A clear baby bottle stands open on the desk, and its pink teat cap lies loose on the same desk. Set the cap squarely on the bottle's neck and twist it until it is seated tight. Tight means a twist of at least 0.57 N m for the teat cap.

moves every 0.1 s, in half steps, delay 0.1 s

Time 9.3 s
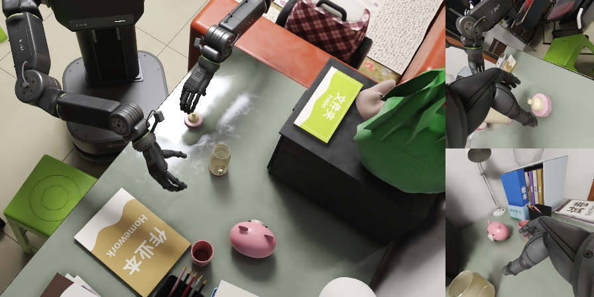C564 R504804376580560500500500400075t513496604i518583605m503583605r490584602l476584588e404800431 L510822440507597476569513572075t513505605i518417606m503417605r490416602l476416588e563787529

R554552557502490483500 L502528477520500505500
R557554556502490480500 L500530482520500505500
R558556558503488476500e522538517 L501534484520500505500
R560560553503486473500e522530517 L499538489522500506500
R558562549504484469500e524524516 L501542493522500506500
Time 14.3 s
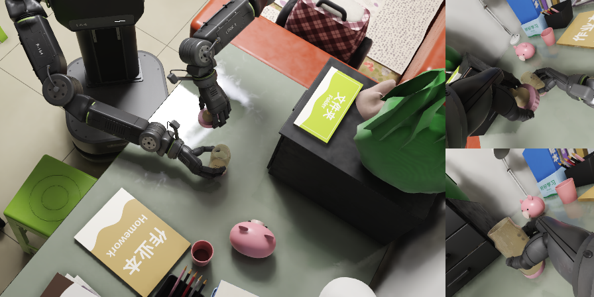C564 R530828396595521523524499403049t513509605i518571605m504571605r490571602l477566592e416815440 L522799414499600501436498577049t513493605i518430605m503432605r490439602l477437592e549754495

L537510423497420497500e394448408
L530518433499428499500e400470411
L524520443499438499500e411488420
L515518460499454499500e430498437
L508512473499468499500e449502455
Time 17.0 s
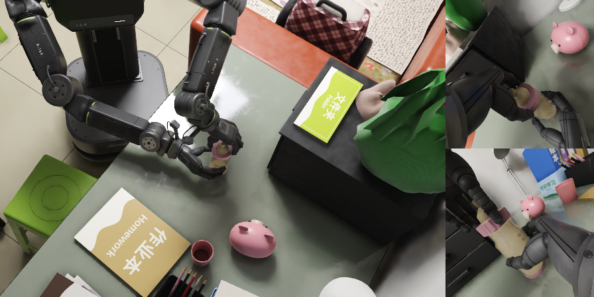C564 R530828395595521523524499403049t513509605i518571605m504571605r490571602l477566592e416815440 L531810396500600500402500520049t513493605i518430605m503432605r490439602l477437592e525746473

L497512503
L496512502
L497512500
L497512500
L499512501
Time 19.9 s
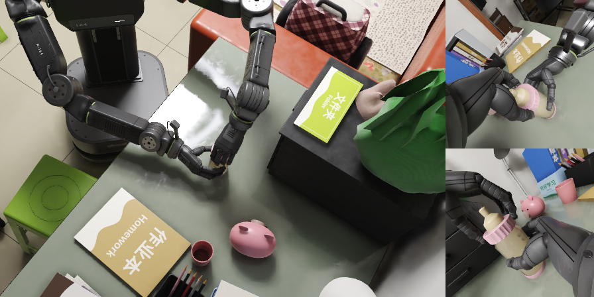C564 R530828396595521523523499403049t512508604i518570605m504570605r490571602l476566592e415815440 L531813396501600500559499581051t513494605i517429605m503431606r490438602l477437592e551773487

L497498503t500501500i500498500m500498500r500497500l500497500
Lt499506500i500495500m500495500r500493500l500493500
Lt499509499i500490500m500490499r500485500l500487498
Rt502536490l501500500 L497498503501496499500t499507500i500493500r500485500l500488498
L497498503501482499500t500503500i500497500
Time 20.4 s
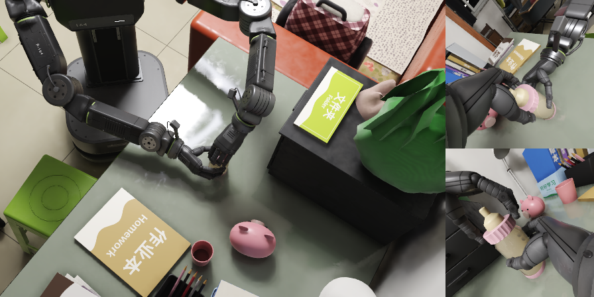C564 R530828395595521523524499403049t512508604i518570605m504570605r490571602l476566592e416815440 L531813396500600499569501572064t513500605i518422606m503424606r490429602l476428592e550774485

L497498503501460499500m501499500e508484521
L497498503500428500500t500499500l500498499
L497498503500398500500e509454538
L495498503499376501500t500499500
L493496502499366501500
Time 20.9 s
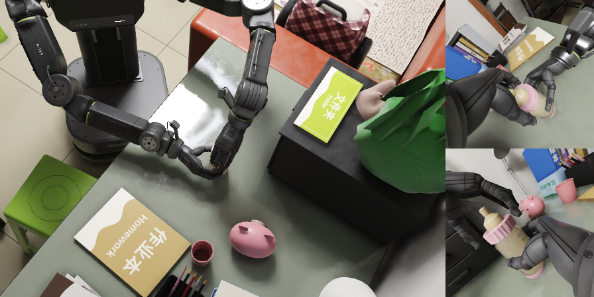C564 R530828395595521523524499403049t512508604i518570605m504571605r490571602l477566592e415815440 L531813396501600501542499591071t513503605i518419606m504420605r490419602l476419589e552770489

Rt503536490r500495500l499499500 L493496502497362500500
L496496499497360500500
L497496497496358499500
L500496497497358497500t500498500i500502500m500502500r500502500l500501501
L499496499498358496500t500496500i500501500m500501500e407454414
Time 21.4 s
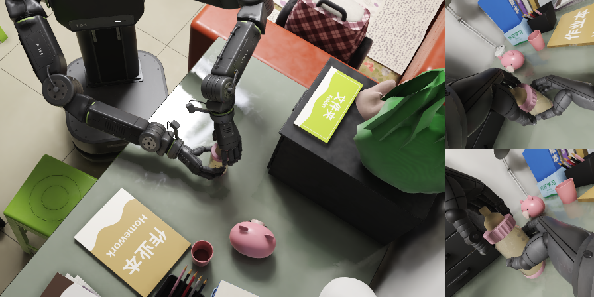C564 R530828395595521523524499403049t513509604i518570605m504571605r490571602l476566592e415815440 L530814396499600502454498589070t513502605i518419606m504420605r490419602l476419589e547760487

L499496499500362497500t500489501i500505501m500503500r500505500l501505502e386446411
L497496500500382497500t500497500i500503500m500505500l500501501e382444422
L497494500500410497500t500497499m500505500r500505500l500504501e395456438
R497498503 L499492501500444497500t500499499i500501499m500505500r500505500l500504501
L499494501500470497500t500497499i500503499m500505500r500505500l500505501
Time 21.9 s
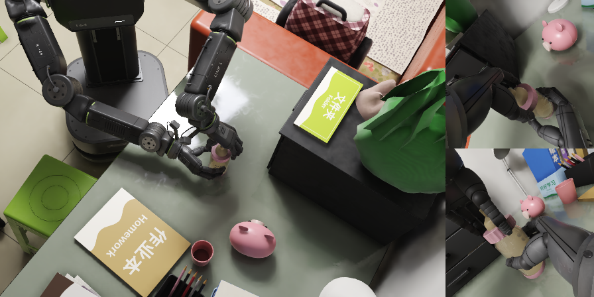C564 R530828395595521523524499403049t513509604i518570605m504570605r490571602l476566592e416815440 L530814396499600500403499524058t513495605i518424606m504425605r490425602l477422591e529750473

Lt500495500i500504500m500505500r500505500l500503500
L496498502500500500500t500499500i500505500m500505500r500505500l499501499
Rt501536490m500489498l501500500 L496498502500520500500i500506500m499500500r500505500l499499499
L496500502500544500500t500498500i500501500r500502500l499499498e524490524
L497500503500582500500t500484499i500506500m500503500r500501500l499500498
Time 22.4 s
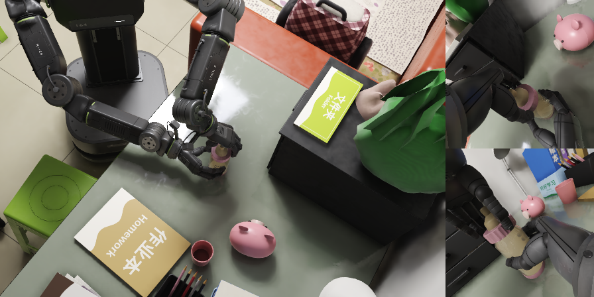C564 R530828395595521523524499403049t513509604i517570605m504570605r490570602l476566592e415815440 L530813395500600500401500514053t513494604i518428605m504429605r490433602l478432593e525749471

L496502504500618500500t501471495i500513499m501508499e602532572
L493500505500642500500t502464491i500519498m501511498e634580585
L496498504499654501500e631598588
L500498506497658500500i500522497m500514498r500502500l500502500
L503498505497654500500
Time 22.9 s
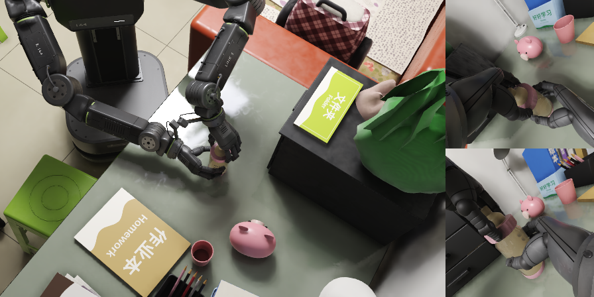C564 R530828395595521523523499403049t513509604i517571605m503571605r489571602l477566592e415815440 L529814396499600502436498577049t513489604i518427605m503428605r490433602l477432591e542755483

L502496504494632500500
L501496501496602502500r500505499
L501496501496564502500
hold
hold
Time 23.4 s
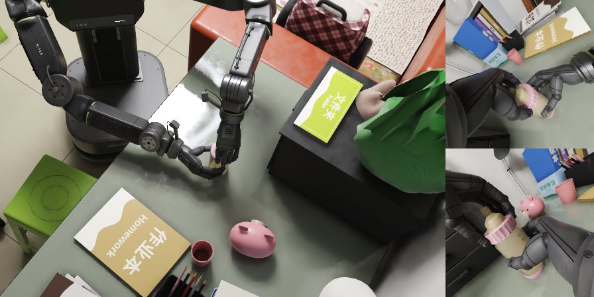C564 R530828395595521523523499403049t513508604i518570605m503570605r490571602l477566592e415815440 L530814396500600501514499599049t513489604i518427605m502428606r489436602l477434592e552767491

Lt501466490r500502500
hold
hold
L496498502500514500500
L497498503500532500500
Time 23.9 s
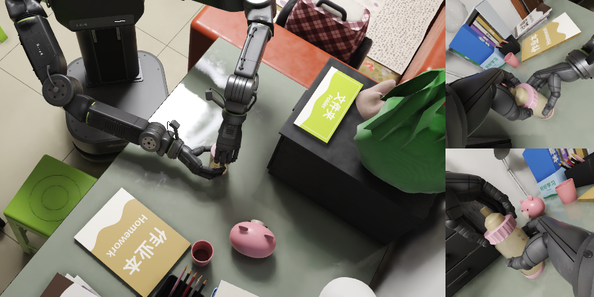C564 R530828395595521523523499403049t513509604i518570605m503571605r490571602l477566592e415815440 L530814396500600500520500598049t513489604i518427605m502428606r489436602l477434592e553768492

L497498503500558500500
L497498503500578500500t501474494i499517498m501510498r501501500e490524472
L497498503499578501500t500491499i500506500m500504500r500501500
L497496503497566500500t500501500i500499500m500499500r500499500l500499500
L497496503497542500500t500501500m500499500r500499500l500498500
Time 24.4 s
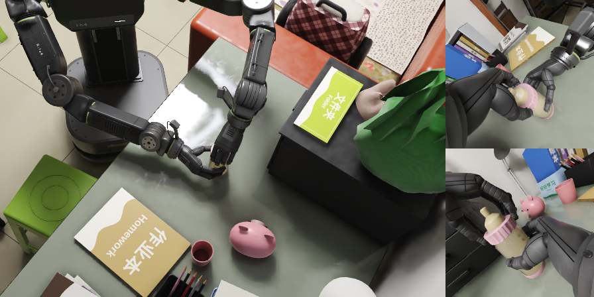C564 R530828395595521523523499403049t513508604i518570605m503570605r490571602l477566592e415816440 L530814396500600501552499585050t513490604i517427605m502428606r489435602l477434592e552771488

Lt500501500i501498500m500498500r500498500l500497500
L497498503500510500500t501502500i500498500m500498500r500497500l500497500
Lt500506500i500495500m500495500r500493500l500493500
Lt500512500i500490500m501489499r501487500l500490498
L499498501500498500500t500509500i500493500m501492499r501485499l501492498
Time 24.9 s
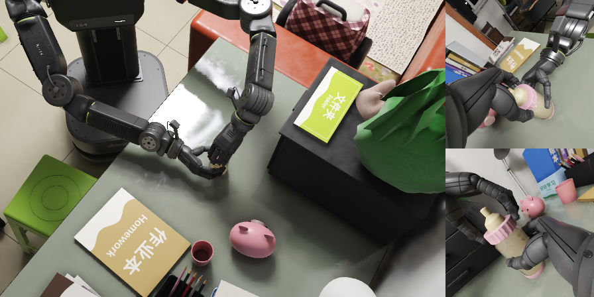C564 R530828395595521523523499403049t513509604i518570605m503571605r490571602l477566592e415815440 L530813396500600500567500574057t513494604i518423605m502424606r489431602l476429592e551773486

L497498500500484500500t500505500i500498500m501497500r500491499
L497498500500464500500i500503500m501503500r500497500
L497498500500432500500i500503500
L496498502500406500500t500497500m500502500r500503500l499499500
L496496502499388499500e500448524
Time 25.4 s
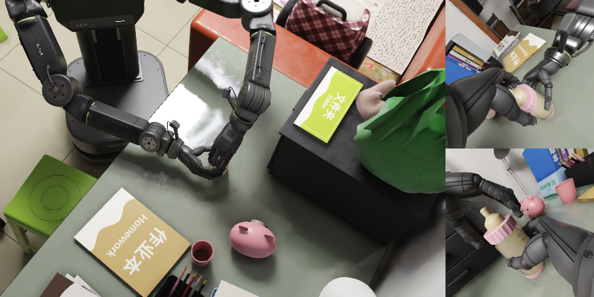C564 R530828395595521523524499403049t513509604i518570605m503571605r490571602l477566592e415815440 L530814396500600501555500584071t513503605i518419605m504419605r489418602l477421590e552772488

L494496500497382500500t500489501i500505501m500503500r500505500l500503501
L496496499497398500500t500497500i500505500m500505500l500507502
L496496499497420500500t500497500m500505500r500505500l500503501
L499496499497450500500t500499499i500502499m500505500r500505500l500506501
Lt500497500i500504500m500505500r500505500l500507500
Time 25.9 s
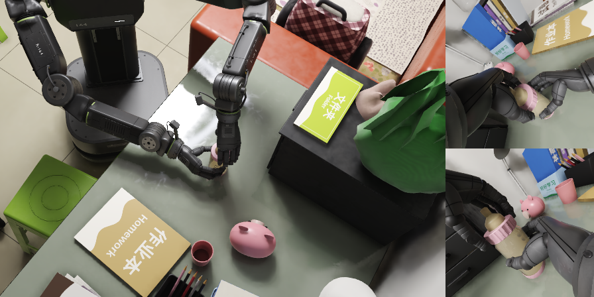C564 R530828395595521523524499403049t513509604i518570605m503571605r490571602l477566592e415815440 L530814396500600501488499599059t513496605i518424606m503424605r489424602l477425591e551763491

Lt500496500i500505500m500505500r500505500
L497498503500496500500t500496500i500505500m500505500r500505500l500505500
Lt499500500i500501500m500501500
Lt500487499i500506500m500503499l500499500
Lt502474496i500514499m500507499
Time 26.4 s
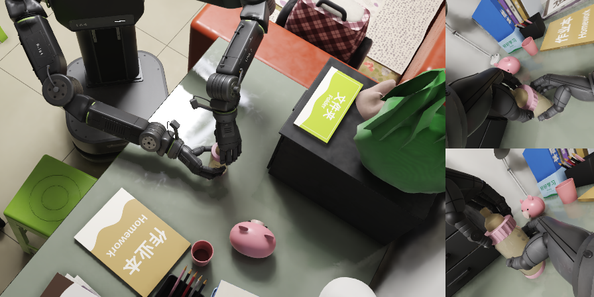C564 R530828396595521523524499403049t513508604i518570605m503571605r490571602l477566592e415815440 L530813396500600500477500597053t512493605i518427605m503427606r489432602l477434592e550762490

Lt503466492i499519498m500511498
Ll500499500
Lt503467491i499522497m500514498r500503500l500502500
L497498500500502500500
L499502501500514500500i500523497r500505499
R497500503 L499504501500528500500
